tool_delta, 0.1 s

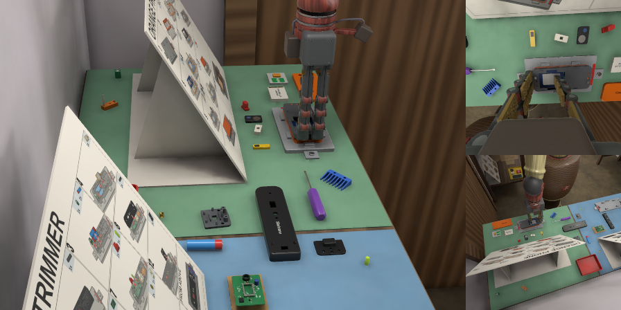R 144 574 1029, 1 100 0, -10 0 99, 44. Base. Camera 1418, 1 53 85, 100 -2 0

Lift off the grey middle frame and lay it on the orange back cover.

R500497486500500498518 B500500500
